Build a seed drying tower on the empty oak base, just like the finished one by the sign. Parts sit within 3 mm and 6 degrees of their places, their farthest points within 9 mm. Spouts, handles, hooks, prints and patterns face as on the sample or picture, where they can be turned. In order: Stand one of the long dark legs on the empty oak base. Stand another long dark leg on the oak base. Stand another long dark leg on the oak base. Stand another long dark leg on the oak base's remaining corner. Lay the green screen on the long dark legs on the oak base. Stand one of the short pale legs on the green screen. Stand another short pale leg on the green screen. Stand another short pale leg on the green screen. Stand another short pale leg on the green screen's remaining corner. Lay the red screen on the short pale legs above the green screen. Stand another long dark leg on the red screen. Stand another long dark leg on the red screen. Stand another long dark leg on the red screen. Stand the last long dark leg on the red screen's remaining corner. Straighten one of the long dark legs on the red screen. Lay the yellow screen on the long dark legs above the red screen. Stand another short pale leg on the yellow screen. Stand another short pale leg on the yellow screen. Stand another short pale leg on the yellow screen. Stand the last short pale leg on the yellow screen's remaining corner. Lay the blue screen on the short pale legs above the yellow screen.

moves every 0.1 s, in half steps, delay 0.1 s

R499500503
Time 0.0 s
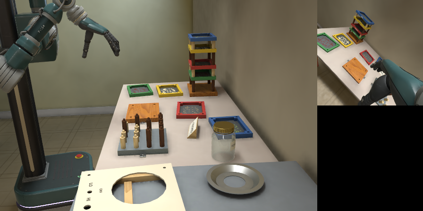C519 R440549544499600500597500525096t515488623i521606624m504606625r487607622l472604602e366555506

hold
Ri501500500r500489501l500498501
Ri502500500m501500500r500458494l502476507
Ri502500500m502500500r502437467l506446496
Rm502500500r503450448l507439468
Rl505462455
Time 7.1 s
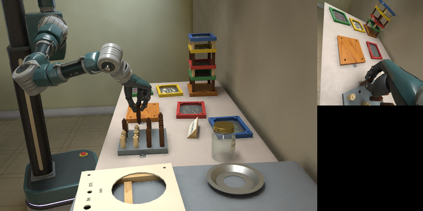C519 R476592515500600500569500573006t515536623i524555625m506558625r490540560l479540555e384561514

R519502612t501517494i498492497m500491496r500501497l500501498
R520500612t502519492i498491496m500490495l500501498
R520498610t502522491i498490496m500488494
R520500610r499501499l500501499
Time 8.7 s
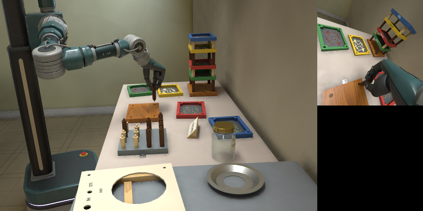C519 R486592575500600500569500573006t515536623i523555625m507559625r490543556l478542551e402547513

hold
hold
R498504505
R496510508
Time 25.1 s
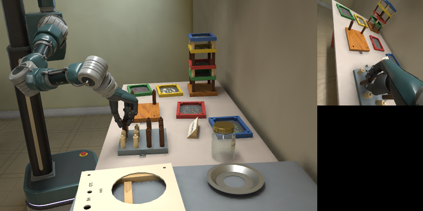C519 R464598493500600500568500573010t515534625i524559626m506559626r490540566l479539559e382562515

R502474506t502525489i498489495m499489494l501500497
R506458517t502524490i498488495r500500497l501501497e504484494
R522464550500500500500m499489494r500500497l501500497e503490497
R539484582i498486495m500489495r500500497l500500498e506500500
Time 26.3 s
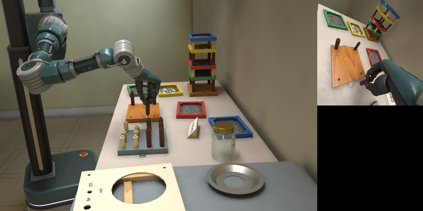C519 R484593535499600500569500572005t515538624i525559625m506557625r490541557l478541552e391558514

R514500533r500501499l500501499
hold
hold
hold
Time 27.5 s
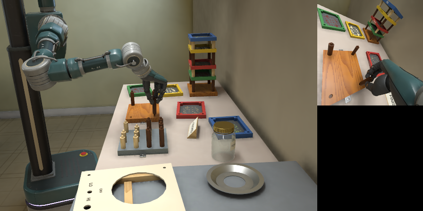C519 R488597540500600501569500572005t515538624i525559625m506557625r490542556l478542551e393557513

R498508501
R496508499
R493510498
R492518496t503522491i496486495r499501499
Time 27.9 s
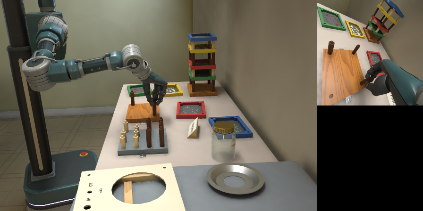C519 R488598540500600501569499572005t515538624i525559625m506557625r490542556l478542551e392557514

R494522496
R495520498
hold
hold
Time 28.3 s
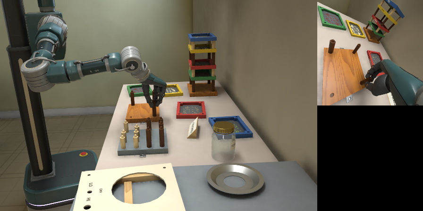C519 R487599540501600501569498573005t515538624i524559625m505557624r489543556l478542551e392558514

hold
Rt502523490i498488495
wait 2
R497510499
R498504501t502517493i498491497m500492496
R499502503t500506498i499497499m500497499
R497500503t500499500i499500500m500501500
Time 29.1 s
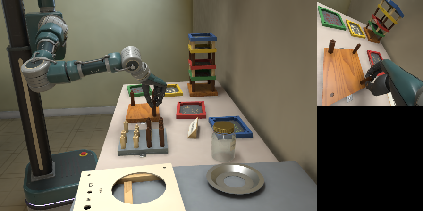C519 R487599540500600501569499572006t515538623i525560625m505557625r489543556l478542551e392558514

Rt500499500i500501500
R498500501t500499500i500502500m500502500
R498496501t500498500i500502500m500502500
R498490501t500493500i500505500m500506500r500499501l500499501
R497470503t500493500i499506500m500507500r500499502l501497503
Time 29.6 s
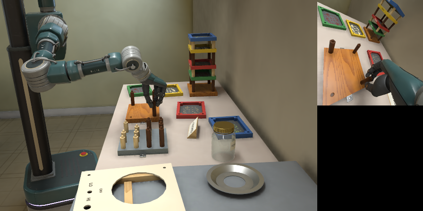C519 R487599539500600501569500572012t515535624i525563625m505560625r489543556l478542551e392558514

R497450497i499503500m501505500r500500505l500499504
R496438472i499500500r500499504l501498504e507484495
R495440443t500498500r500499506l501499506e505486496
R491466414t500499501r500499505l501499504e503488497
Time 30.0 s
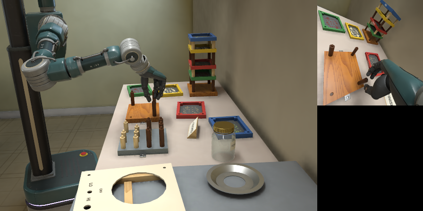C519 R487589536500600500569500572023t515529624i524567625m506566625r490541561l478539555e393556513

R490492400t500499501r500499504
R491510391r500500502l500500501
R491512391r500500501
R492510393497498499500
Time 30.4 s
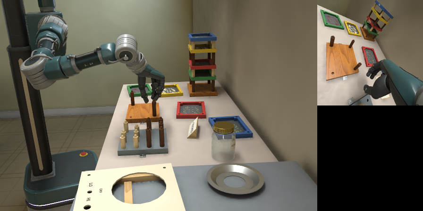C519 R486588515500600501569499572024t515528625i523566625m506566625r490540565l478539559e394555513

R489510398
R492508418
R494508441e522472496
R498502469
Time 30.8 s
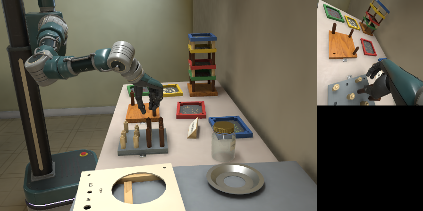C519 R484590496500600500568499573024t515528625i523566625m506566625r490540566l478539559e399551513

hold
hold
hold
hold
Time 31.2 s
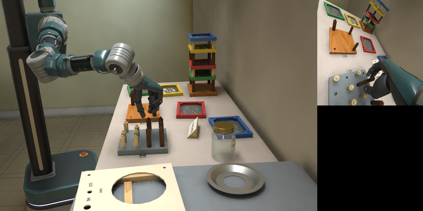C519 R484590494500600500568500573024t515528625i523566625m506566625r490540566l478539559e399549512

hold
hold
R497498503
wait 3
R497516503
R496532501t500503500i500498501m500498501
R498542501t500506500i500496501m500496501
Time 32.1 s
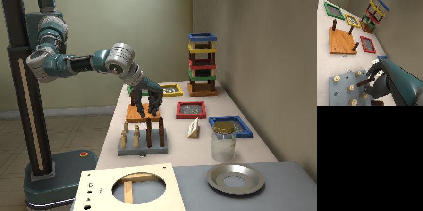C519 R484592494500600500568500573023t515528625i523566625m506566625r490540566l478539559e399551513

R500536500i500495500m500496500
R499522503t500505500i500493500m500494500
R497508503t500505500i500493500m500494500
Rt500505500m500495500
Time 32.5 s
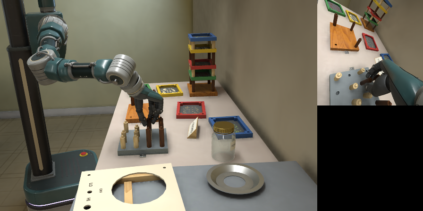C519 R484599494500600500568500573011t515534625i524560626m506560626r490540566l478539559e399552513

Rt500506498i500497498m500498498
R496498501t501515494i499493496m499495496r500500498l501501498
R496492501t502521491i498490496m499491495r500500497
R496472506t503522491i498490496m499490495l501501497
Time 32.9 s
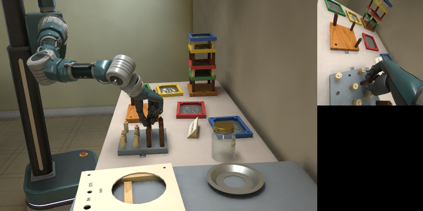C519 R484599494500600500568500573007t515536624i524557625m506559625r490541564l479539558e399552513

R493458517t502515495i498493498m500492497r500500497
R479464548i498492497m500491496r500500497l500500498
R462484579l500500498e442538504
R452496598t502515494r500501497l500500498e428544506
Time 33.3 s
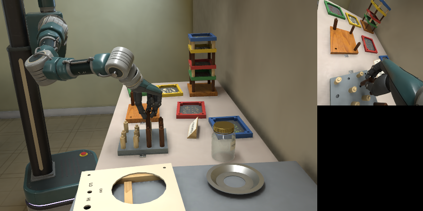C519 R482592499500600500568500573006t515537624i524557625m506559625r490541561l479540555e392556513

R451498602t502518493i498491497m500490496l500501498
R454500603t502520492i498490496m500489495r500501497l500501498
R454500603t503522490i497489495m500488494l500501498
R455500601r500501498l500501498e450526514
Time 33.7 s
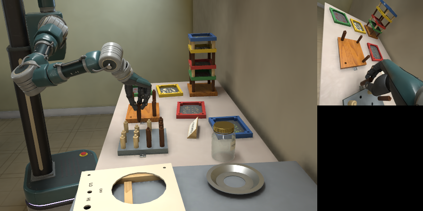C519 R472592520501600499569500573006t515537624i524557625m506559625r490542558l478541553e379564516

R457500596e456520513
R465502580t502522491i498489496r500501499e465514510
R475502560503502501500t502518493i498490497m499489495
R486500533t502516494i499492497m499491496
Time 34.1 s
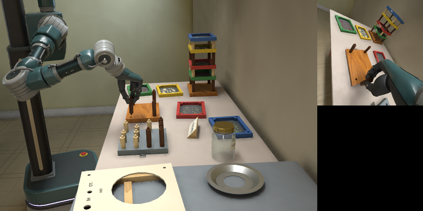C519 R465592537501600500568500573006t515537623i524557625m506559625r490542556l478542551e372567518

Rt501515495
hold
hold
hold
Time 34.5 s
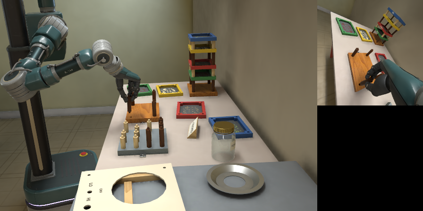C519 R463592540500600501569499572006t515537624i524556625m505559625r490543556l478542551e371568518

hold
hold
R500500500
R502500499
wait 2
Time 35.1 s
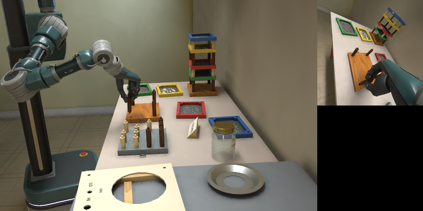C519 R464592539500600501569499572006t515537624i524556625m505559625r490543556l478542551e372567518

hold
R501510504
R501522504
R501524504
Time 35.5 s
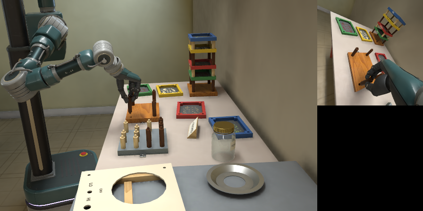C519 R464595540500600501569499572006t515537624i524556625m505559625r490543556l478542551e372568518

R501518502
R501512502
R498508501
R496508501
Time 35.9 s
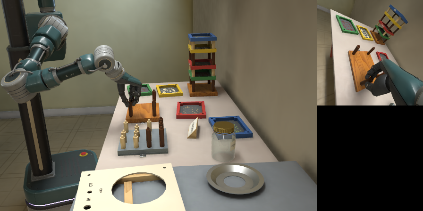C519 R464597540500600501569499572006t515537624i524556625m505559625r490543556l478542551e371569519

R496510501
R496516499t502517494m500491496
R497520497t502519492i498492497m500490495
R497516499498500501500t503522491i497491497m500489495
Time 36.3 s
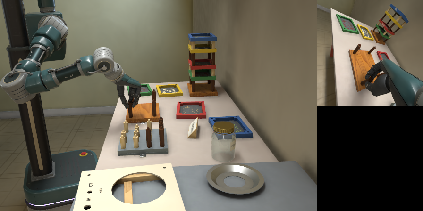C519 R464599540501600501569499572006t515537624i524556625m506559624r490543556l478542551e370569519

Ri497490496m500488494
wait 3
R498510501
R499504503t502517493i498492497m500491496
R499502503t501506498i499497499m500497499
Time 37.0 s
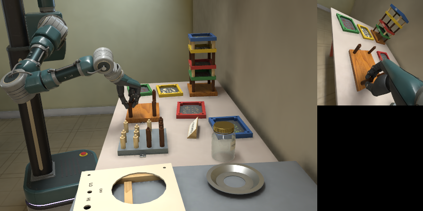C519 R464599540501600500569499572006t515537623i523557625m506559624r490543556l478542551e370570519

R499502503t500499500i500501500m500501500
Rt500499500i500501500
Rt500498500i500502500m500502500
R501500502t500498500i500502500m500502500
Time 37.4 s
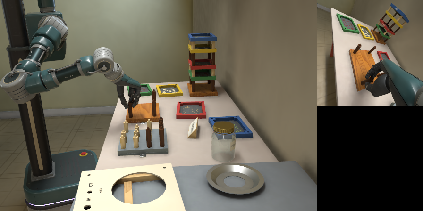C519 R464599540500600500569500572010t515535624i524559625m506562624r490543556l478542551e370569519

Rt500494500i500506500m500505500r500499501l500499501
Rt500494500i500507500m500506500r500499504
Rm501503500l501498505
Rt500497501m501500501r500499507l501499503
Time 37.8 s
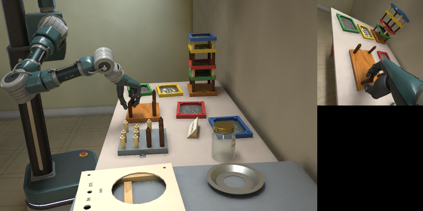C519 R464599540500600500569500572022t515529624i524565625m506567624r490541559l478540553e370569519

Rl501498504
Rr500499505l500499504
R498496501r500500502
R498488501r500500501l500500503e500488500
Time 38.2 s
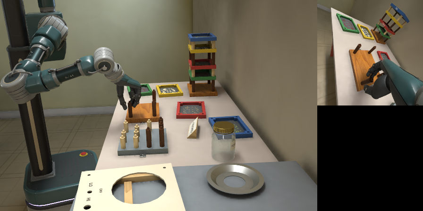C519 R464599540500600500569500572024t515527625i524566625m507566625r490540565l478539558e370569519

R499476503e500474500
R499464503e500460500
R499454503e502456499
R501444502e504454499
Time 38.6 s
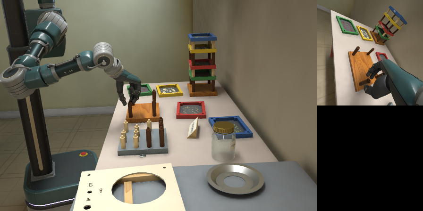C519 R464592540500600500569500572024t515527625i524566625m507566625r490540566l478539560e370563519

R501444502e504454499
R499450503e502454499
R498454501e500454500
R498454501e500454500
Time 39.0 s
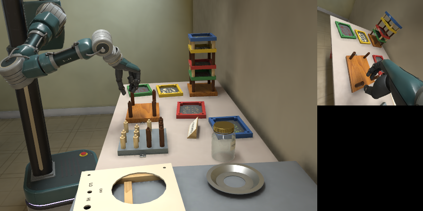C519 R464582540500600500569500572024t515527625i524566625m507566625r490540566l478539560e371553519

R500454500e502454499
R499458503e500456500
R499456503e500456500
R499456503e500456500
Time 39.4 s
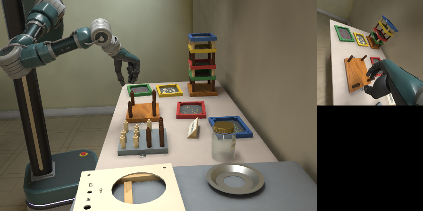C519 R464573540500600500569500572024t515527625i524566625m507566625r490540566l478539560e370544519

R501454502e502456499
R501456502e503458501
R499456503e501456502
R499456503e500454500
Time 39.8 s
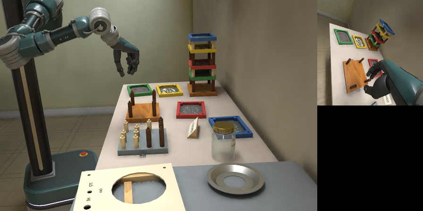C519 R464564540500600500569500572024t515527625i524566625m507566625r490540566l478539560e371535519

R499456503e500454500
R498456501e500456500
R498462501e501458502
R499474503e499466503
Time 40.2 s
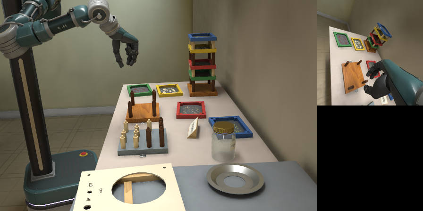C519 R464556540500600500569500572024t515527625i524566625m507566625r490540566l478539560e370527519

R501486502e501482502
Re502494499
hold
hold
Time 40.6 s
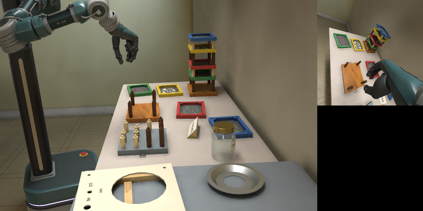C519 R464554540500600500569500572024t515527625i524566625m507566625r490540566l478539560e370524519

R499498503
hold
R500504511
R504514530500504500500
R507526557499510503500
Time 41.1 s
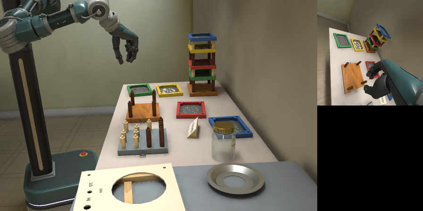C519 R464555542500600500570500572024t515527625i524566625m507566625r490540566l478539560e370525519

R512536583499514503500
R516544598497516503500
R516548605499518503500
R516550605499518503500
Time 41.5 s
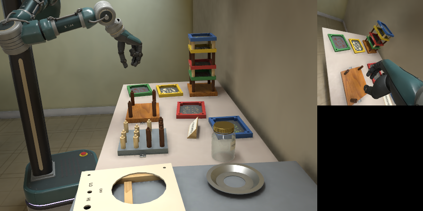C519 R466564560497600499577503564024t515527625i524566625m507566625r490540566l478539560e374526520

R516548605499518503500
R516548605497518503500
R514550605499520503500e557538524
R514550605499520503500e556556539
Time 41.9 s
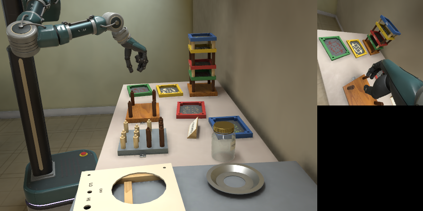C519 R470574580495600498584506554024t515527625i524566625m507566625r490540566l478539560e384530522

R512552606499518504500e552572558
R513552603499518504500
R511552604499518503500
R512550606499518503500
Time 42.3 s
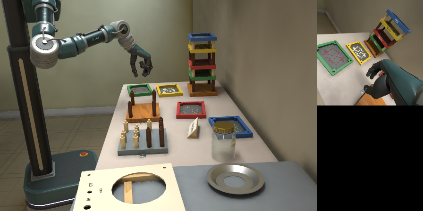C519 R472584601492600498590508543024t515527625i524566625m507566625r490540566l478539560e395545535

R512550606499518503500
R514550605497518503500
R511550604497518503500
R511550604499518503500
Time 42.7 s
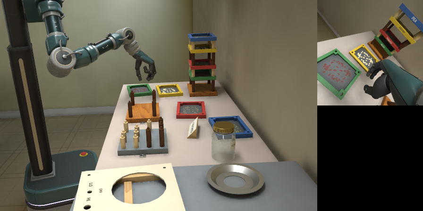C519 R475593622489599497594511531024t515527625i524566625m507566625r490540566l478539560e401558556

R510550600499518503500
R511546592499516503500
R510536575499512503500
R505524551499508503500
